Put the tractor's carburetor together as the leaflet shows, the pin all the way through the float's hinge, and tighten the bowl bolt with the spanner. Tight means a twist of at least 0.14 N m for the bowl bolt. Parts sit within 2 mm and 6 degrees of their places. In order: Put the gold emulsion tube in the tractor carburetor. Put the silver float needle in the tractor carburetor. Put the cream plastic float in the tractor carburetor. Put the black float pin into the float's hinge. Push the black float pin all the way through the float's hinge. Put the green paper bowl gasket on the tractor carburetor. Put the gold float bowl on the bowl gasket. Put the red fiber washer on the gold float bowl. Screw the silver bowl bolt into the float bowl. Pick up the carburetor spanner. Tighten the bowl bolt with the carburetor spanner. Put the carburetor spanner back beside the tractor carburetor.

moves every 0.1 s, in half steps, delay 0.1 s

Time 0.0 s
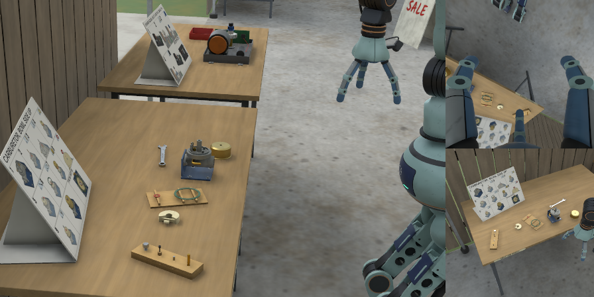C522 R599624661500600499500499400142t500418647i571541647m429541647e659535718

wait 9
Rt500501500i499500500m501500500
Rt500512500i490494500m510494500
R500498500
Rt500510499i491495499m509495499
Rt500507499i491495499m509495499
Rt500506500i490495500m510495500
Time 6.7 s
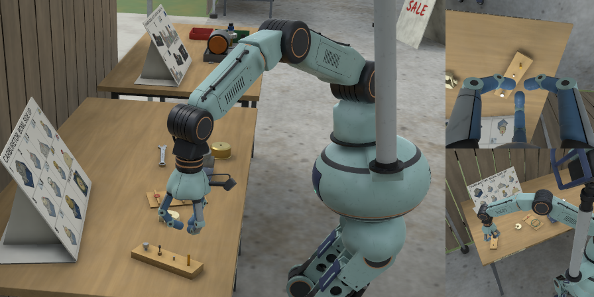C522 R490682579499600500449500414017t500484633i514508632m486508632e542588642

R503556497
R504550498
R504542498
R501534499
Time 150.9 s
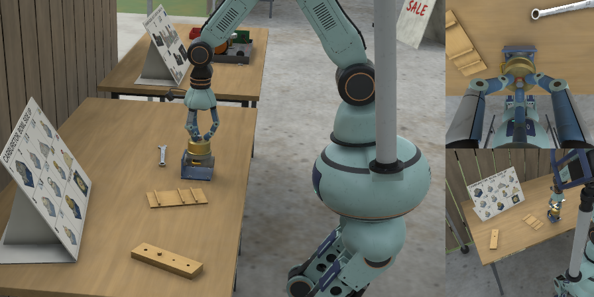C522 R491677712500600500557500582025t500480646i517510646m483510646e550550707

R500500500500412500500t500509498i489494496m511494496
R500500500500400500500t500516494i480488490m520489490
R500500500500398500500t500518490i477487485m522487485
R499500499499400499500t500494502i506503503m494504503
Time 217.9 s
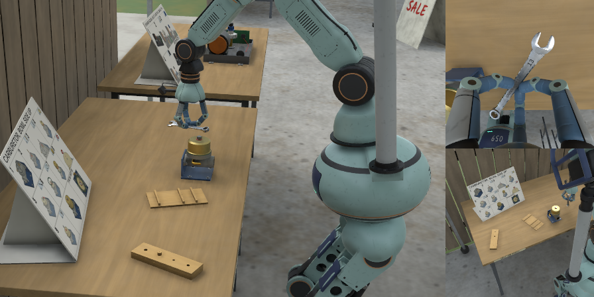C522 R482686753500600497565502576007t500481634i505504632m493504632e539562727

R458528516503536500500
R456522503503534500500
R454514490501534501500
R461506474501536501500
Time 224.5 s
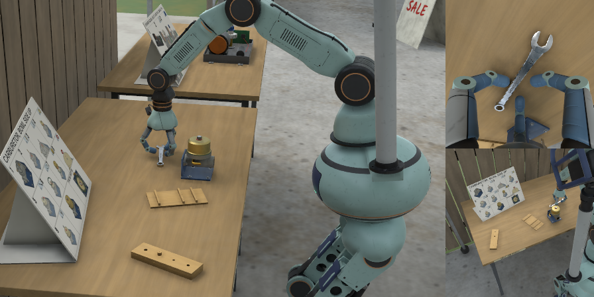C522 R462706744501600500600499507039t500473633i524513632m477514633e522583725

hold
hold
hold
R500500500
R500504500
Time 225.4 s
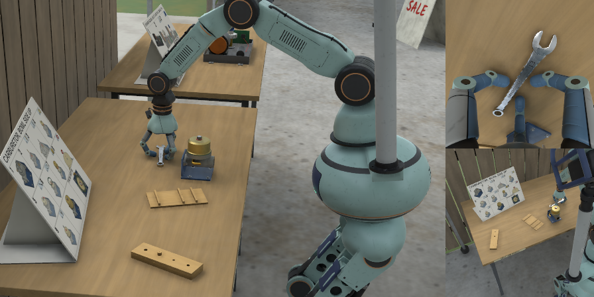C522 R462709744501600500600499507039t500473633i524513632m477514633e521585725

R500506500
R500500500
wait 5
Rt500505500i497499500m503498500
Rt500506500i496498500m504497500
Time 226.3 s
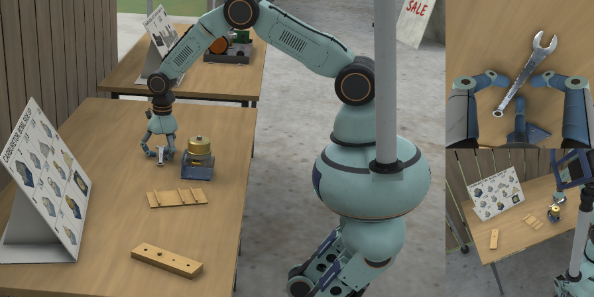C522 R462709744501600500600499507038t500473632i524513632m477514632e521585725

R500502500i496498500
Rt500503500i496498500m504497500
Rt500502500i496498500m504498500
Rt500502500i496498500m504498500
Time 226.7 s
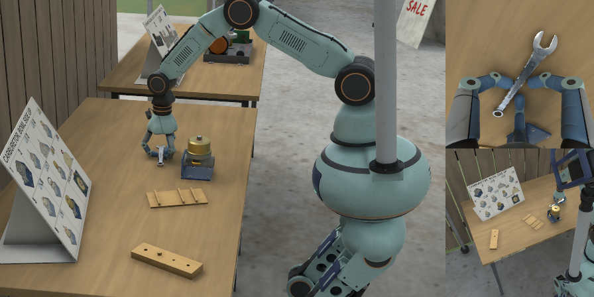C522 R462709744500600500600500507027t500479632i519511632m481511632e521585725

Rt500503500i496498500m504498500
Rt500503500i496497500m504498500
Rt500503500i496497500m504498500
Rt500498500i496497500m504498500
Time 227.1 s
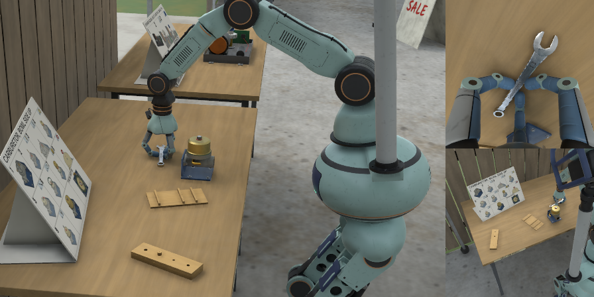C522 R462709744500600500600500507018t500482632i514509632m486508632e521585725

Ri496497500m504497500
Ri496497500m504497500
Ri496497500m504497500
Ri496497500m504497500
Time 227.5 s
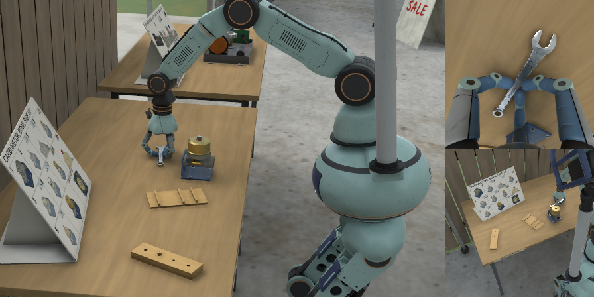C522 R462709744501600500600499507014t500480632i510506633m490506633e521585725

Ri496497500m504497500
Ri495497500m504497500
Rt500502500i499499499m501499499
Rt500505499i497498497m503498497
Rt500505498i496497496m504497496
R500502500
Rt500504498
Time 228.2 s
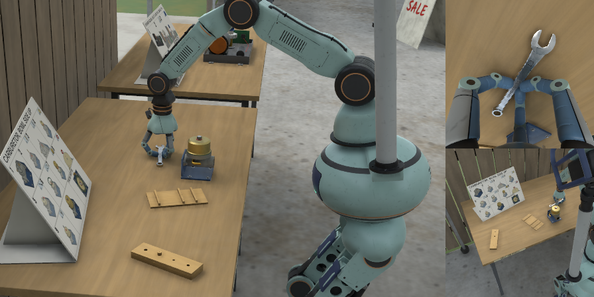C522 R462709744500600500600500507009t500480633i507505633m493504633e521585725

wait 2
R500488500
R500476500500498500500
R501470501500490500500
R504466504500482500500
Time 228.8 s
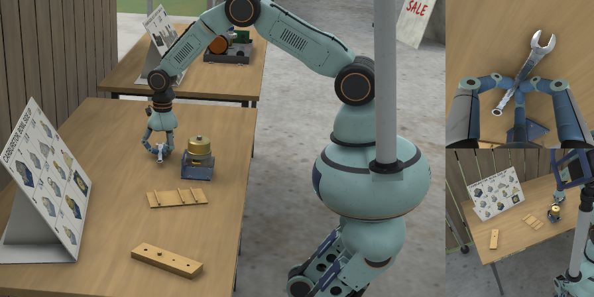C522 R462705744500600500600500508008t500480633i507505633m493504633e522583725

R512460508500472500500
R519456515500466500500
R525458520499466499500
R532464524499466499500
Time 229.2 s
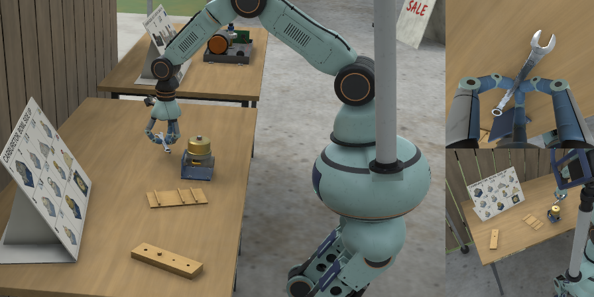C522 R465697746500600500595500530008t500480633i507505633m493504633e526577725

R535470527500464500500
R539474528500464500500
R539476528500464500500
R541478527499464499500
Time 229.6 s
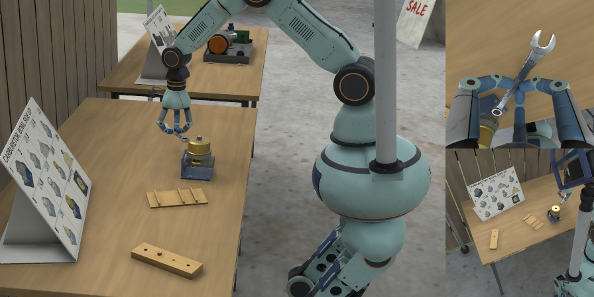C522 R473690752500600500584500555008t500480633i507504633m493504633e532570727

R545478523500464497500
R547478514501466499500
R547476503500466500500
R547476494500464500500
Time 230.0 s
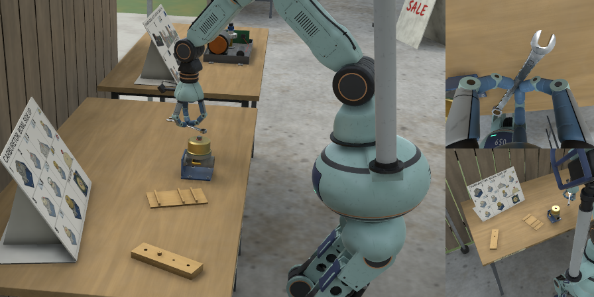C522 R483685756500600500566500575008t500480633i507504633m493504633e538564728

R545476484499464499500
R543476477499466499500
R540478472500464500500
R536478468500464500500
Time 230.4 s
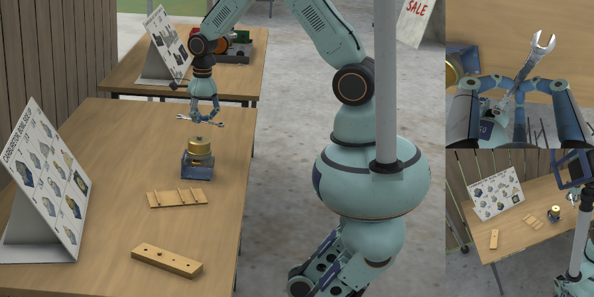C522 R493680753500600500543500590008t500480633i507504633m493504633e546556725

R534478466500466497500
R534480463500466497500
R531482461499464499500
R530482459499464499500
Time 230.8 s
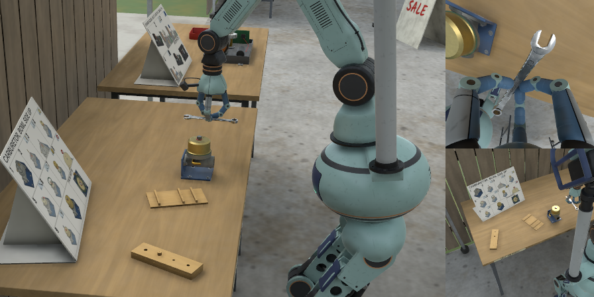C522 R500676745500600500517500599008t500480633i507504633m493504633e553550720

R530484459499466499500
R530484457500464500500
R528486455500464500500
R527490454499464499500
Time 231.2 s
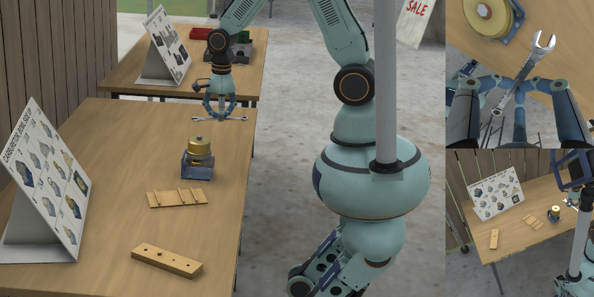C522 R507672736500600501489499599008t500480633i507504633m493504633e560545715

R521498454499466499500
R514504456499468499500
R503510467499474499500
R498514479499482499500
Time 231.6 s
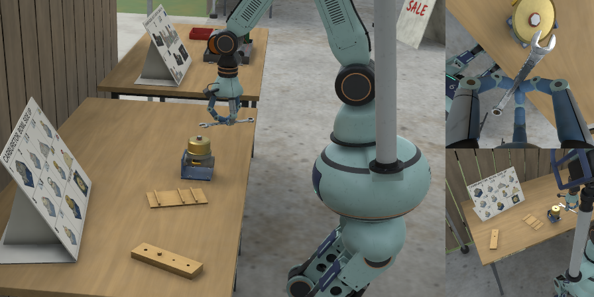C522 R511672726500600500465500594008t500480633i507504633m493504633e564542711

R495510490500490500500
hold
R500500500499500501500
hold
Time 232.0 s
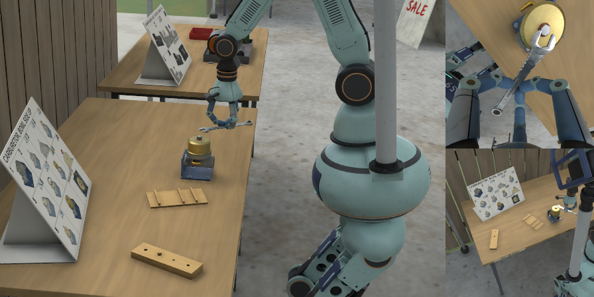C522 R510674724500600501459500591008t500480633i507504633m493504633e563543710

hold
R492506512500486500500
R484512523499470499500
R483514527499464499500
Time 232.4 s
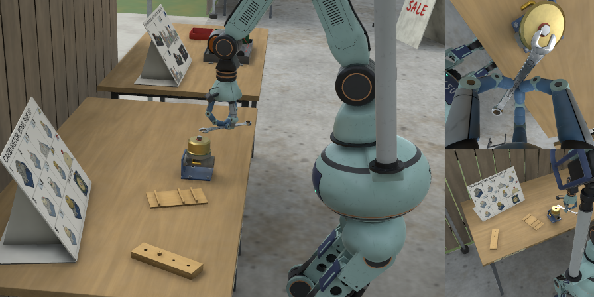C522 R509675726500600500452500588008t500480633i507504633m493504633e562543711

R483512527500464500500
R483514527500464500500
R482512525500466500500
R485510516500476500500
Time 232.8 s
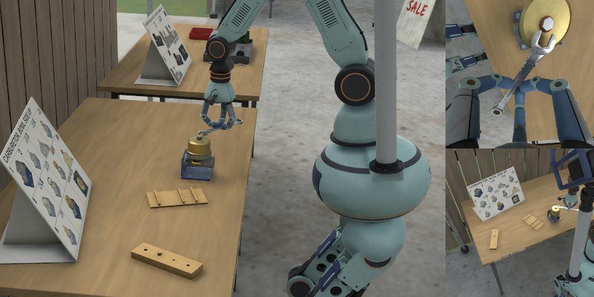C522 R505678731501600499430501571008t500480633i507504633m493504633e557546714

R489508503501486501500
R494504497
R499500499500498500500
hold
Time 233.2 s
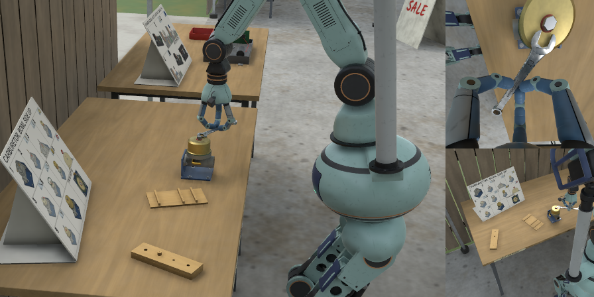C522 R503679732501600500423500564008t500480633i507504633m493504633e554548715

hold
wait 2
R498498496
R498498493501500501500
R497500492
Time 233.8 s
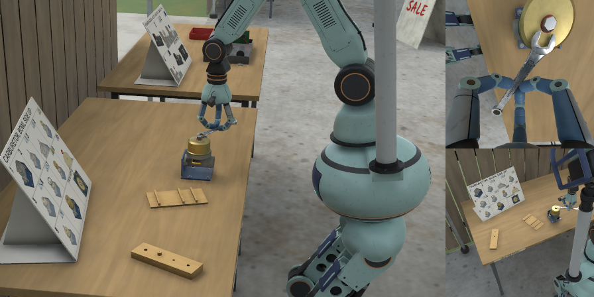C522 R503679732501600500423501564008t500480633i507504633m493504633e554548715

R495500490
R495500490
R495500490
R495500490
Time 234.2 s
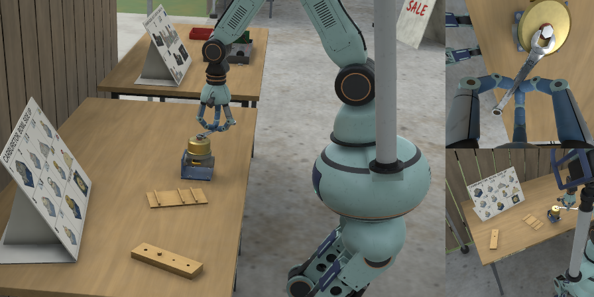C522 R503679730500600500423500564008t500480633i507504633m493504633e554548714

R496500493
R496500493
R495498490
hold
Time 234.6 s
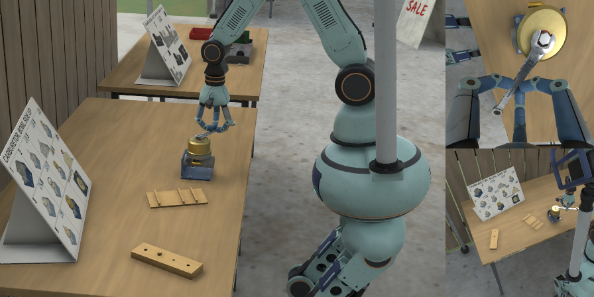C522 R502679729500600500423500564008t500480633i507504633m493504633e553548713

R500500503
R500500503
hold
hold
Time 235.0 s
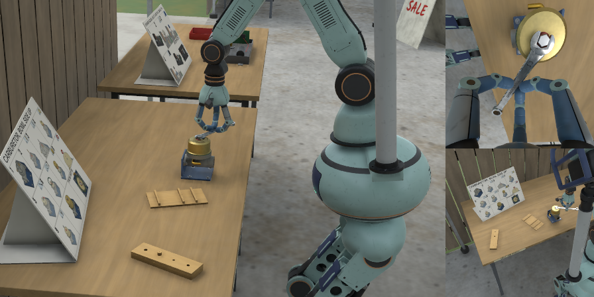C522 R502679728500600500423500564008t500480633i507505633m493504633e553548713

R500500500
hold
R501500499500502500500
R506500497499510501500
R510498493499518501500
R512498490500522500500
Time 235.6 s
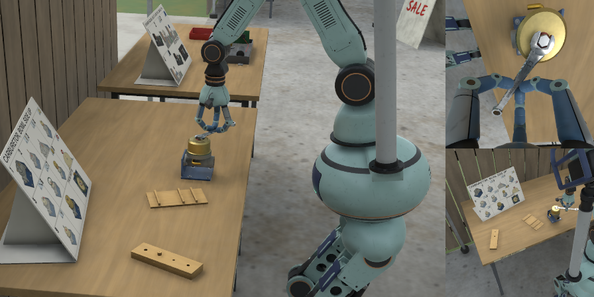C522 R502679728500600500425500567008t500480633i507505633m493504633e554548713

R512500490500522500500
hold
R503500497500504500500
hold
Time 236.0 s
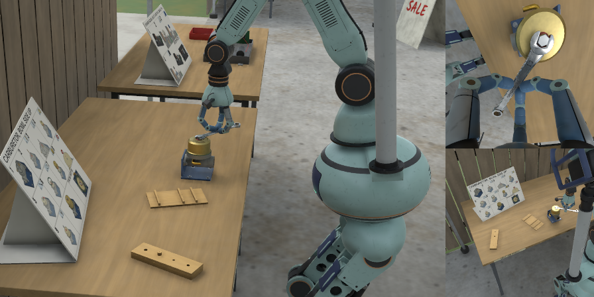C522 R504679727500600500435500576008t500481632i507505633m493505633e555547713

hold
hold
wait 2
R505500494500510500500
R510500490500518500500
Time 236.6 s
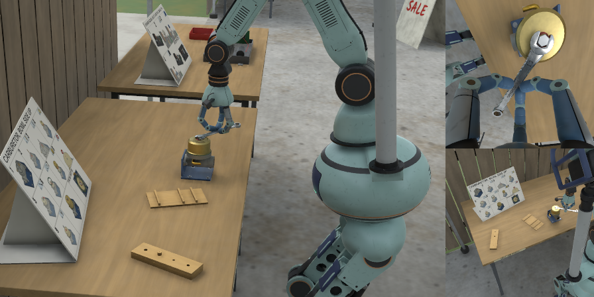C522 R504679726500600500436500577008t500481632i507505633m493505633e555547712

R507500493500514500500
hold
R501500499t500505498i495496496m505496496
hold
hold
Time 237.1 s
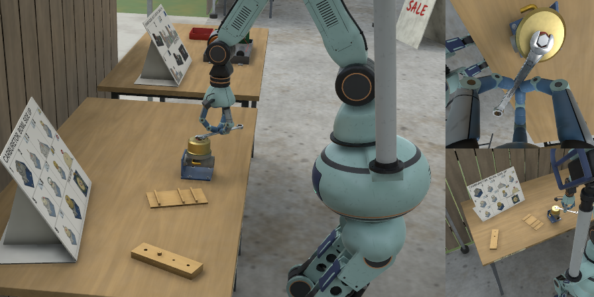C522 R505679725500600500443500582008t500481633i507505633m493505633e556547712

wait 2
R500500506500494500500
R500500511500488500500
R509498517
R515494522
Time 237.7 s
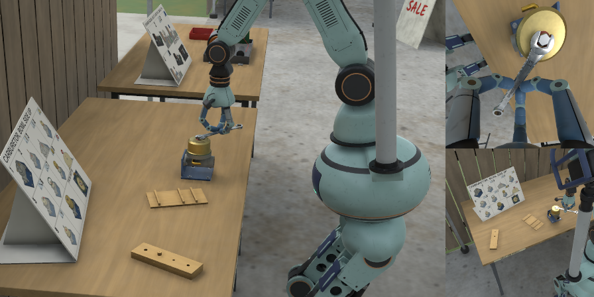C522 R505679726500600500439500579008t500481633i507505633m493505633e556547712

R513482518
R509472511
R506478505
hold
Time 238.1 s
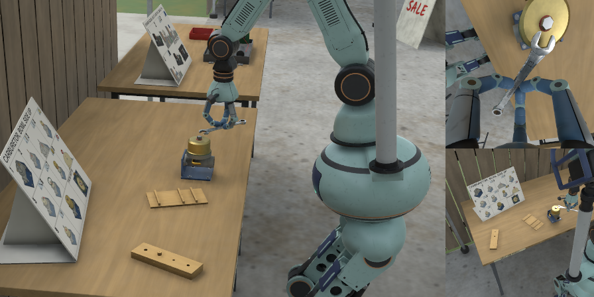C522 R508676730500600500439500579008t500481633i507505633m493505633e559545713

hold
hold
R496488507500508500500
R492480514500516500500
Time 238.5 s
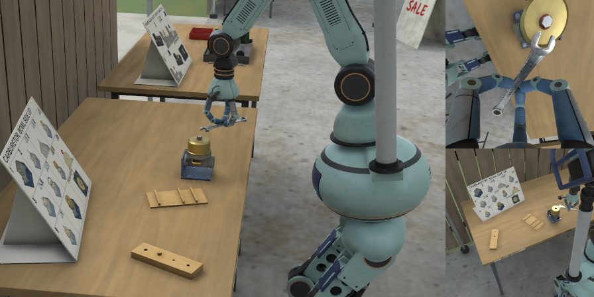C522 R508675730500600500438500579008t500481633i507505633m493505633e560544713

R487484526500524500500
R483492536501532499500
R480502542501536499500
R480508542500536500500
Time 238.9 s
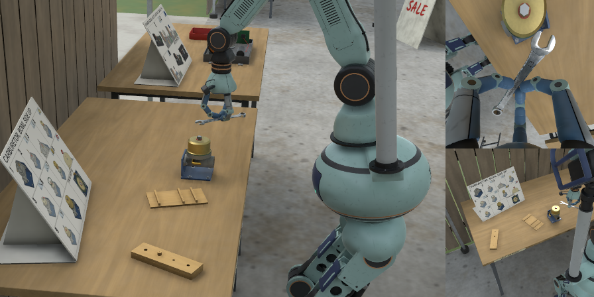C522 R505671736500600500453500588008t500481633i507505633m493505633e560545714

R480510539500536500500
R480510539501536501500
R480512539501534501500
R480514539500534500500
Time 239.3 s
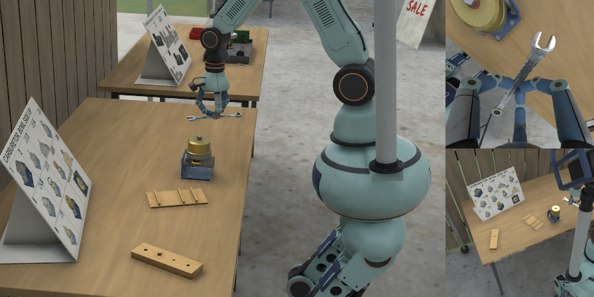C522 R501674745500600500479500598008t500481633i506505633m493505633e555548719

R479516538500536500500
R479516538501536501500
R476518535501536501500
R471518531501536501500
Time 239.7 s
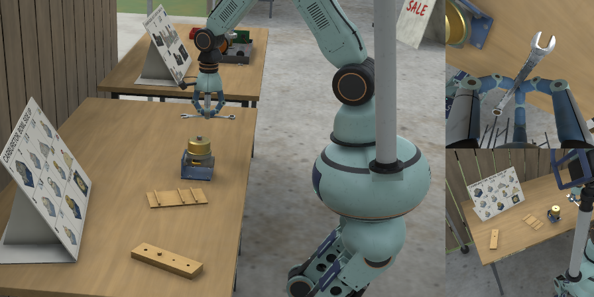C522 R496677753500600500506500600008t500481633i506505633m493505633e550552724

R468520525501536501500
R465520520500534500500
R462520511500534500500
R459520503501536501500
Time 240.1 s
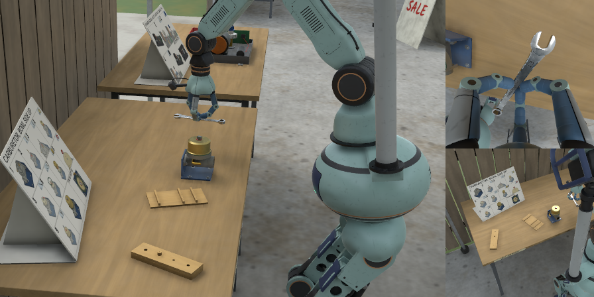C522 R489681759501600500533500594008t500481633i506505633m493505633e544558728

R459518494501536501500
R460516487501534501500
R463514481501534501500
R464514477500536500500
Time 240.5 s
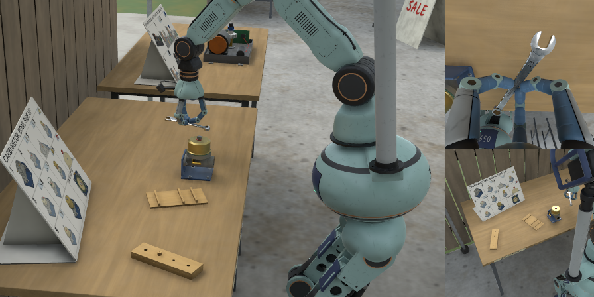C522 R480685758500600500557500582008t500481633i506505633m493505633e538564729

R464514474500536500500
R467516474501534501500
R469518474501534501500
R469520474500536500500
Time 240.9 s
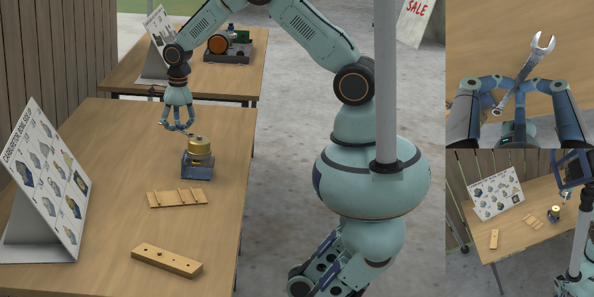C522 R472689752501600501577499563008t500481633i506505633m493505633e533569727

R468524476499536501500
R471528478500534503500
R477532481501534501500
R480536484500534500500
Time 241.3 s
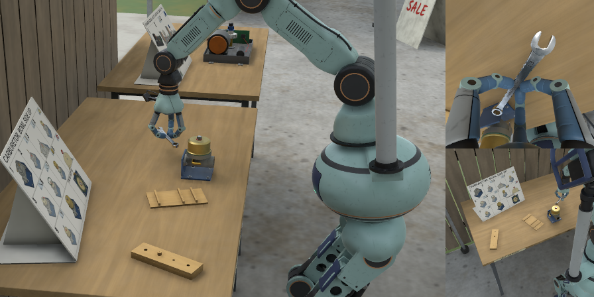C522 R466694747501600500592499540008t500481633i506505633m493505633e528575725

R484540488500534500500
R488540492500534500500
R496532496499526501500
R499522499500518503500
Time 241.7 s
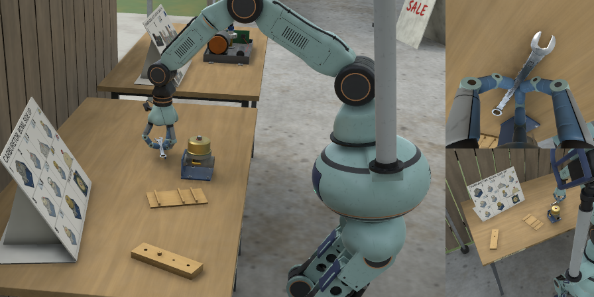C522 R462703744501600500599499515008t500481633i506505633m493505633e523582724

R500512500501510501500
hold
hold
hold
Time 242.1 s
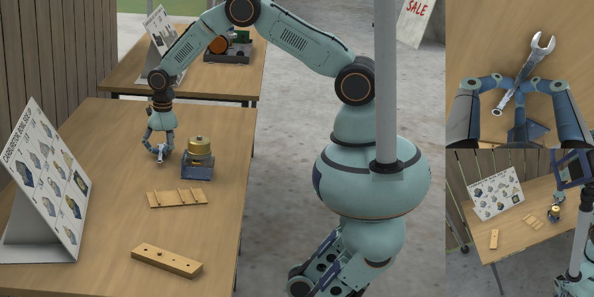C522 R462706744501600500600499506008t500481633i506505633m493505633e522583725

R500500500
R499504499
R499508499
R500508500
R500506500
